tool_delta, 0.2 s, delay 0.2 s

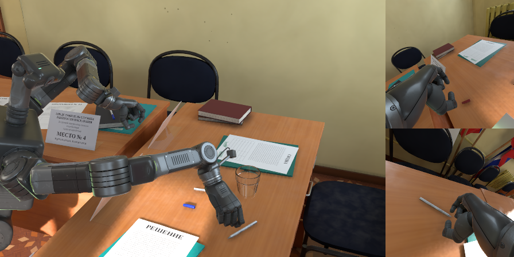R 96 830 994, 2 100 2, 61 0 -80, 11, tips 17 28 107, 17 66 108, 6 43 74, -10 40 66, -21 39 60. L -212 692 1373, 34 93 -11, -59 13 -80, 11, tips 17 -28 106, 17 -66 108, 6 -43 74, -10 -40 66, -21 -39 59. Camera 865, -1 46 89, 100 1 0

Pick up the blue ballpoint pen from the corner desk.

R509521530500500499501t500499500i500500500m500500500r500500500l500500500 L500500501500500500501t500500500i500500500m500500500r500500500l500500500
